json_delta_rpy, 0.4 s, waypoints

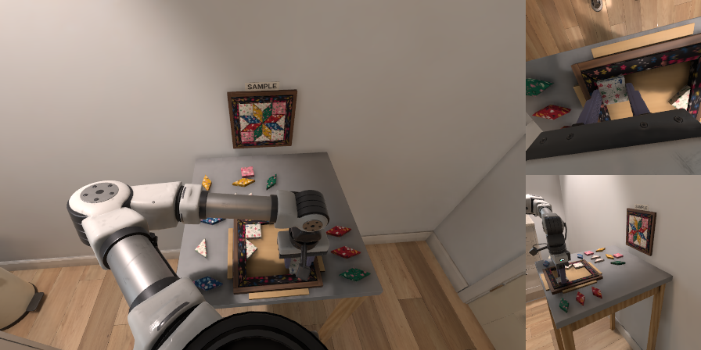R 521 -118 32, -1 0 -100, -1 100 0, 44. Base. Head -4 46. Camera 250 -6 644, 70 -5 -72, -8 -100 0

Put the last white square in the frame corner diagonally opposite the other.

{"arm": {"position": {"x": 0.0, "y": 0.0, "z": 2.1}, "grip": 0.54}, "base": {"forward": 0.1, "left": 0.0, "turn_left": 0.0}}
